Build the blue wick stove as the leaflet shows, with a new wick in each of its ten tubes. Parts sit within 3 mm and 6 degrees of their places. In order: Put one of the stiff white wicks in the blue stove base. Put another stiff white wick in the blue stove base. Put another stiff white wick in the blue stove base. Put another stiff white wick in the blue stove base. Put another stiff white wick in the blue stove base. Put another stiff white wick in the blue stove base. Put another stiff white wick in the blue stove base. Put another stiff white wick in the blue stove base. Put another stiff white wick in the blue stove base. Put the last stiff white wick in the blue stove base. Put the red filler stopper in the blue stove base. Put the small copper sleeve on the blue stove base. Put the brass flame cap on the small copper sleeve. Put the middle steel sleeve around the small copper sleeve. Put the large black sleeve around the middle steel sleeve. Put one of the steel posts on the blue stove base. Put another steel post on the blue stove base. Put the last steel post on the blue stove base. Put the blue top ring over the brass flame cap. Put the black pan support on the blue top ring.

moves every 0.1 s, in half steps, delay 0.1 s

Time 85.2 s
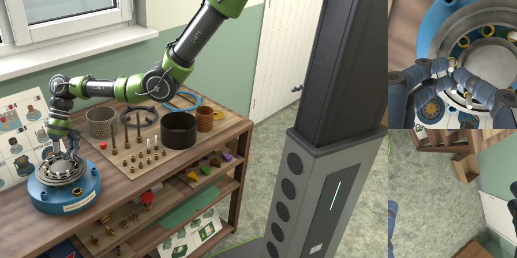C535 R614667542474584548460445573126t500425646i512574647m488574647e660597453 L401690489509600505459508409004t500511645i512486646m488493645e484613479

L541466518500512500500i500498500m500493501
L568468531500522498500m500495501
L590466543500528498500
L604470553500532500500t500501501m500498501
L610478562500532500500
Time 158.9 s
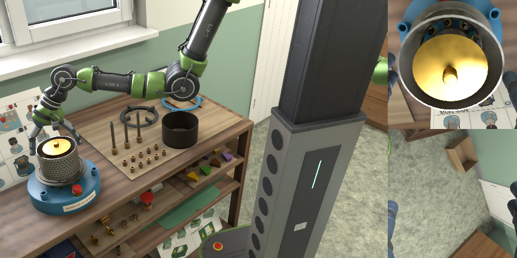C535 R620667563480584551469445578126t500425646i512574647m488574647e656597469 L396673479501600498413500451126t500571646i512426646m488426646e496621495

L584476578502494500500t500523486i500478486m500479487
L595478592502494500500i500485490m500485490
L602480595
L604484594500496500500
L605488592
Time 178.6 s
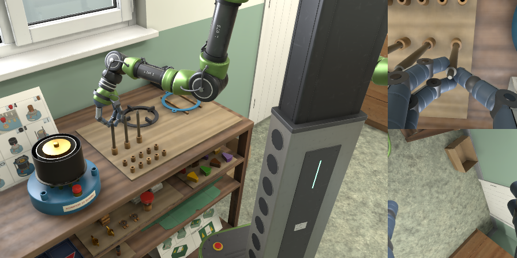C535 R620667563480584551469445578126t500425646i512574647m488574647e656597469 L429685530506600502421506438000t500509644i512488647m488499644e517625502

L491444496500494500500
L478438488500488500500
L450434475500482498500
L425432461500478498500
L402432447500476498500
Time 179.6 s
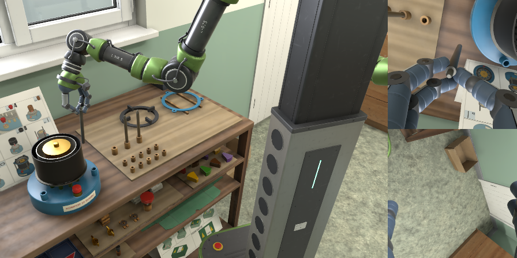C535 R620667563480584551469445578126t500425646i512574647m488574647e655597469 L403663516508600504439508421000t500509644i512488647m488499644e493619506

L393492424500482498500
L400506428
L424516442
L449518458500498502500
L475514477
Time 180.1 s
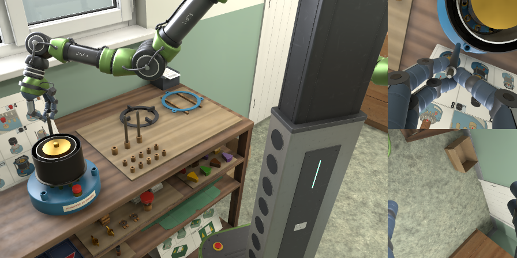C535 R620667563480584551469445578126t500425646i512574647m488574647e655597469 L381662500509599506449510415000t500509645i512488647m488499644e471607503

hold
Lt500492497i500513494m500502499
hold
hold
hold
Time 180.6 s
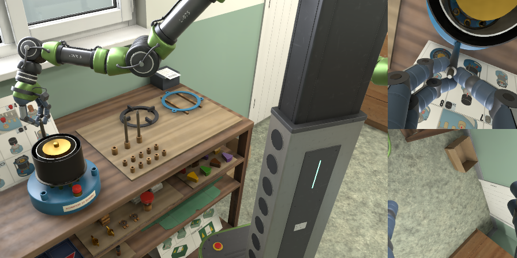C535 R620667563480584551469445578126t500425646i512574647m488574647e655597469 L378664498508599506449509414000t500509645i512489647m488499644e468605502

L500498500
L498498501
L498502501
L500506502
L502510500
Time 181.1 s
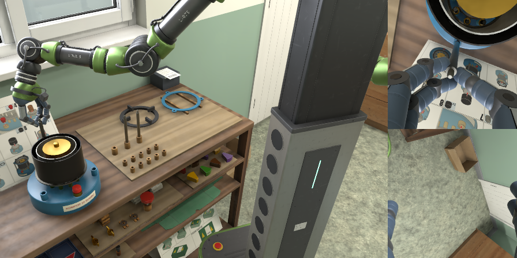C535 R620667563480584551469445578126t500425646i512574647m488574647e655597469 L377664498508599506449509414000t500509645i512489647m488499644e468604502

L502510500
L502512500
L502512500
L502512499
L502512499
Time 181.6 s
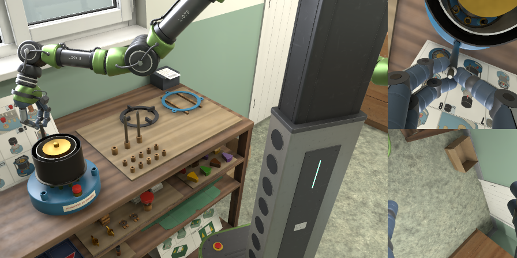C535 R620667563480584551469445578126t500425646i512574647m488574647e655597469 L377667498508599506449509414000t500509645i512489647m488499644e467604502

L503512497
L502512499
L502512499
L502512499
L502512499
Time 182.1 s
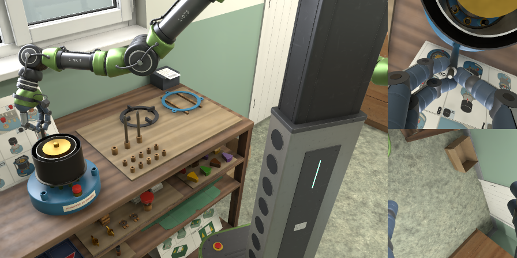C535 R620667563480584551469445578126t500425646i512574647m488574647e655597469 L377670498508599506449509414000t500509645i512489647m488499644e467604502

L502512499
hold
L504504501
hold
hold
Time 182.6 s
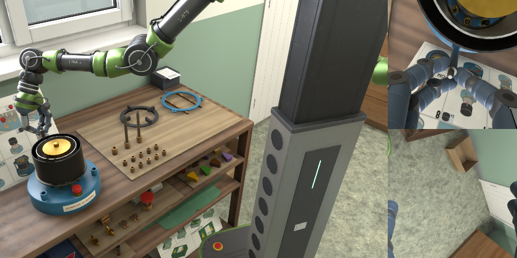C535 R620667563480584551469445578126t500425646i512574647m488574647e655597469 L377672498508599506449509414000t500509645i512489647m488499644e467604502

hold
Lt500493497
Lt500497499i500506498m500501500
L500496498t500501500i500499500m500499500
Lt500502500i500498500m500498500
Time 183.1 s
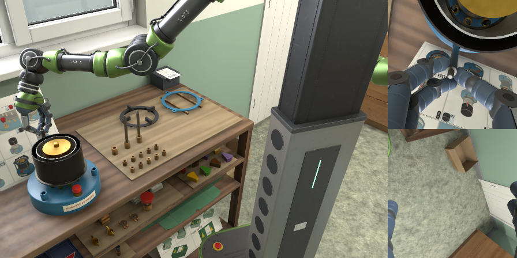C535 R620667563480584551469445578126t500425646i512574647m488574647e655597469 L377673498508599506449509414000t500510645i512488647m488499644e467604502

L502492499t500503500i500497500m500497500
L502476500t500503499i500497499m500495500
L505460503t500507500i500493499m500488501
L519448513i500496500m500487502
L539446526m500489502
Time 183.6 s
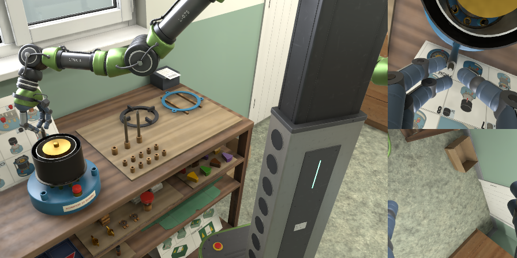C535 R620667563480584551469445578126t500425646i512574647m488574647e655597469 L377668498508600506449509414012t500516645i512483646m488491644e467604502

L567450545500502500500t500502500
L592460562500506500500m500496501
L608480572500514502500
L616498574500520502500
L617518575500524500500
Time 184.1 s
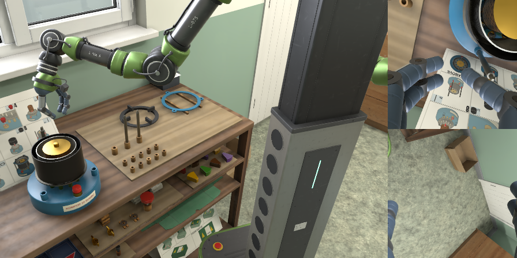C535 R620667563480584551469445578126t500425646i512574647m488574647e655597469 L395661511507600505444508418021t500519645i512481647m488482646e485616506

L616528572500524500500
L616536572500524500500
L614540572500522500500
L614544572500520500500
L612546571500518502500
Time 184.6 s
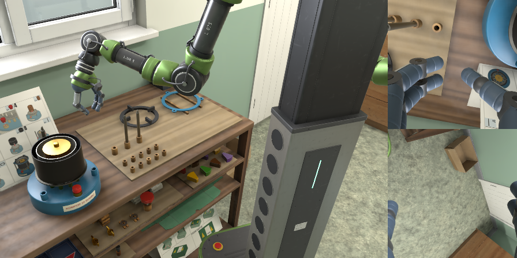C535 R620667563480584551469445578126t500425646i512574647m488574647e656597469 L419668526507600503431507428021t500519645i512481647m488482646e507623505

L610548571500516502500
L603546567501516502500
L582546553502516500500
L557544537502514500500
L531546518
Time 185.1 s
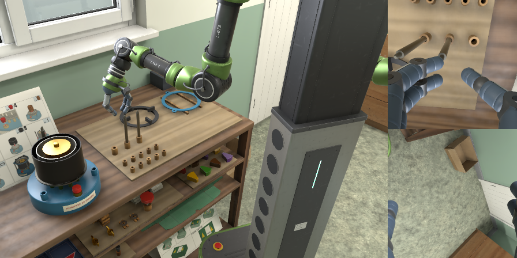C535 R620667563480584551469445578126t500425646i512574647m488574647e656597469 L438677538506600502423506436021t500519645i512481647m488482646e519625502

L513544507
L504532501500502498500
L502518500
hold
hold
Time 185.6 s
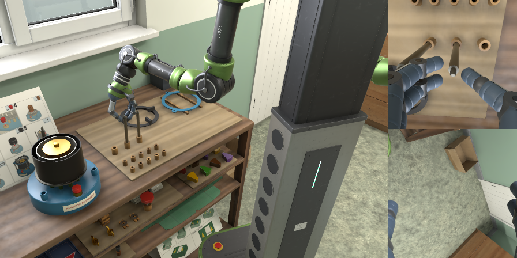C535 R620667563480584551469445578126t500425646i512574647m488574647e656597469 L440684540506600502421506439021t500519645i512481647m488482646e522626501

hold
L500502500t500499500i500503499m500501500
L500504500t500496500i500506499m500504500
Li500506500
L502502499t500496500m500504500
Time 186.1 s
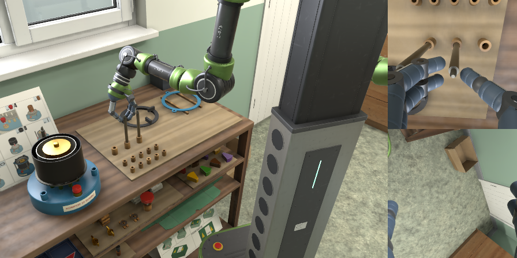C535 R620667563480584551469445578126t500425646i512574647m488574647e656597469 L440685540506600502421507439016t500517645i512485646m488484646e521626501

Lt500496500i500504500m500504500
Lt500496500i500505500m500504500
Lt500496500i500505500m500505500
Lt500501500i500501500m500505500
L500500500i500500499m500505500
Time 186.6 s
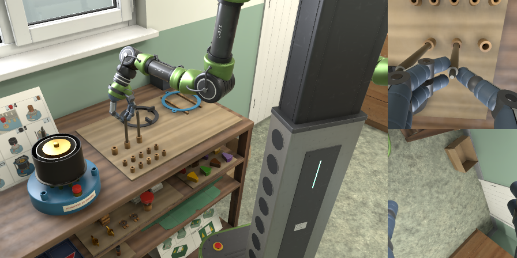C535 R620667563480584551469445578126t500425646i512574647m488574647e656597469 L440685540506600502421506439006t500513646i512489647m488490646e522626501

Lm500505500
Lt500497499i500503499m500501499
Lt500493498i500506498m500502498
Lt500490496i500509497m500504497
L502494500t500490496i500510497m500505498
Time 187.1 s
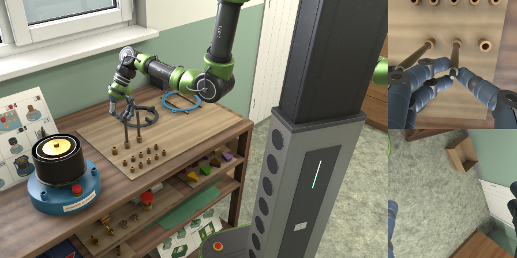C535 R620667563480584551469445578126t500425646i512574647m488574647e656597469 L440685540506600502421506439003t500512645i512490647m488495645e522626501

L502478500i500510496
L500460498t500493497i500511496
L500450492500498500500t500493497
L500448482500494500500
L501454455500490500500
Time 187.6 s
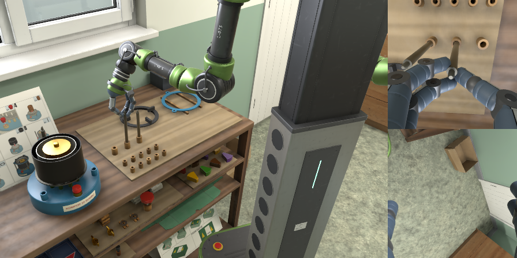C535 R620667563480584551469445578126t500425646i512574647m488574647e656597469 L440679540506600502422506438000t500510644i512489647m488499644e522626501

L501460428500484500500
L502462402500480500500
L500458385500476500500
L496458375499476498500
L491456372499478498500i500512495
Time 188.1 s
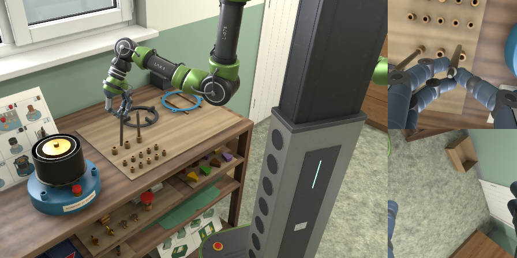C535 R620667563480584551469445578126t500425646i512574647m488574647e656597469 L440670522506600504430507429000t500510644i512489647m488499644e526626498

L480458373499480498500
L469458375498484500500
L459458376498486500500
L452458379500490500500
L445460381500492500500
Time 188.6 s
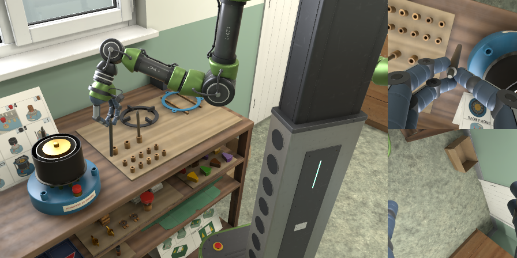C535 R620667563480584551469445578126t500425646i512574647m488574647e656597469 L435662496507600505440508420000t500510644i512489647m488499644e525626497

L440462384500494500500
L435462387498494500500
L430464390
L426466393498496500500
L421470396498494500500
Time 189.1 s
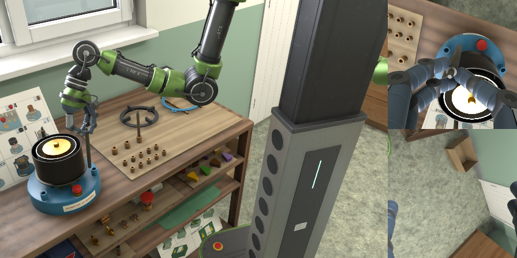C535 R620667563480584551469445578126t500425646i512574647m488574647e656597469 L421654471507600506444509418000t500510644i512489647m488499644e510624495

L413480402500490500500
L408492413500486500500
L406510438500484500500
L410528463498480501500t500494498i500513494
L414546491498476501500
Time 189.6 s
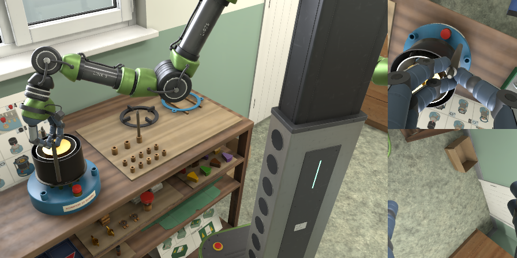C535 R620667563480584551469445578126t500425646i512574647m488574647e655597469 L402653453508599507451510413000t500510644i512489647m488499644e489617487

L417554510500472502500
L434550517500474502500
L455540514500480500500
L479524509
hold
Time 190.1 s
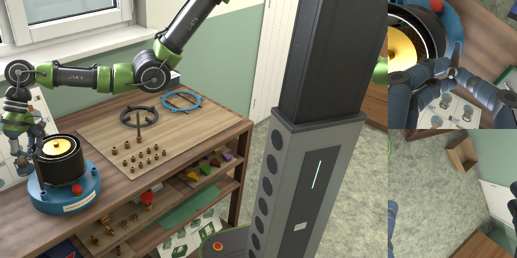C535 R620667563480584551469445578126t500425646i512574647m488574647e655597469 L387663454507599508467510406000t500511645i512490647m488499644e474609485

L500500502500498502500
L502498500
hold
hold
hold
L501498502
